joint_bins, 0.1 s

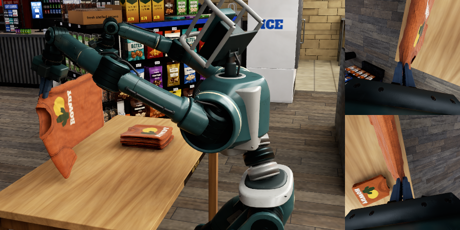R joints 116 25 -91 55 92 -92 -59, 633 -208 360, 38 0 -93, 93 0 38, 4. L joints 123 21 -106 55 -74 85 -59, 633 176 361, 38 -1 -93, -93 2 -38, 4. Torso joints 290. Base. Camera -203 1334 688, 30 -91 -29, -95 -30 -2

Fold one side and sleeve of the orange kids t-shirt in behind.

127 130 125 132 129 131 130 0 128 129 124 132 130 124 130 0 132 128 128 128
